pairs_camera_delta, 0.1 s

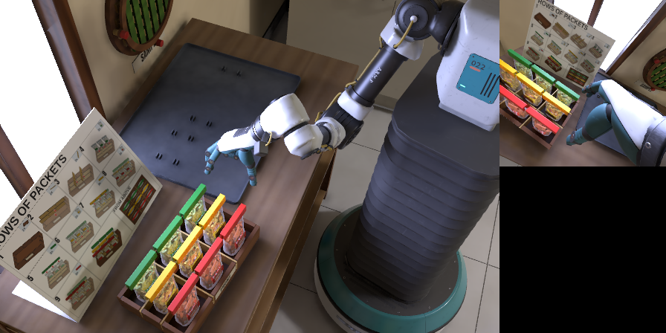R -42 18 1239, -8 75 65, -94 -28 21, 96, tips 15 -8 124, 24 103 125, 6 103 126, -10 40 66, -22 39 59. Base. Camera 2044, 0 -58 -82

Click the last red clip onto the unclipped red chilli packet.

position x=-7 y=-43 z=+29 rotation rx=+3.0 ry=-2.8 rz=+2.0 grip=+1 thumb thumb_x=+0 thumb_y=-5 thumb_z=-1 index index_x=+0 index_y=+2 index_z=-1 middle middle_x=+0 middle_y=+4 middle_z=+0 ring ring_x=+0 ring_y=+0 ring_z=+0 little little_x=+0 little_y=+0 little_z=+0 | base forward=+0 left=+0 turn_left=+0.0
